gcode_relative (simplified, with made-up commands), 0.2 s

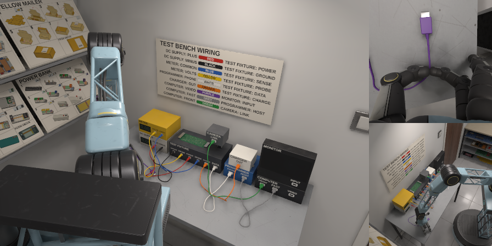R 702 304 13, -3 4 -100, -74 67 5, 0, tips 0 -13 158, 30 97 175, 0 6 161, -30 95 176. Base. Camera -403 -237 975, 85 12 -52, 15 -99 2

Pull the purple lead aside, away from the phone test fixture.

G91 G1 X0.0 Y13.4 Z-3.4 A0.2 B0.4 C1.9 S0.0
